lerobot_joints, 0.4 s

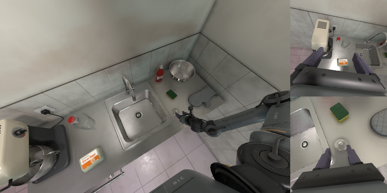R joints 47 79 -127 123 37 -47 -97, 291 -390 1005, 59 -13 -80, -23 -97 -1, 50. L joints 89 133 -49 133 -70 29 -75, 273 513 1493, 71 -9 -70, -7 -100 5, 94. Torso joints 671. Base. Head -27 63. Camera 216 -28 1784, 40 -20 -89, -45 -89 0
{"right_j1.pos": 47.4, "right_j2.pos": 79.1, "right_j3.pos": -126.9, "right_j4.pos": 123.2, "right_j5.pos": 36.8, "right_j6.pos": -46.9, "right_j7.pos": -97.4, "right_grip.pos": 53, "left_j1.pos": 89.5, "left_j2.pos": 133.2, "left_j3.pos": -48.7, "left_j4.pos": 133.3, "left_j5.pos": -70.4, "left_j6.pos": 28.6, "left_j7.pos": -75.0, "left_grip.pos": 100, "t1.pos": 670.8, "forward.pos": 0.0, "left.pos": 0.0, "turn_left.pos": 0.0, "pan.pos": -26.8, "tilt.pos": 63.4}

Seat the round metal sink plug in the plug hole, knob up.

{"right_j1.pos": 45.7, "right_j2.pos": 77.2, "right_j3.pos": -127.3, "right_j4.pos": 121.0, "right_j5.pos": 40.3, "right_j6.pos": -48.0, "right_j7.pos": -96.9, "right_grip.pos": 53, "left_j1.pos": 89.5, "left_j2.pos": 133.2, "left_j3.pos": -48.8, "left_j4.pos": 133.3, "left_j5.pos": -70.4, "left_j6.pos": 28.6, "left_j7.pos": -75.0, "left_grip.pos": 100, "t1.pos": 670.9, "forward.pos": -0.2, "left.pos": 0.0, "turn_left.pos": 0.0, "pan.pos": -26.7, "tilt.pos": 63.4}
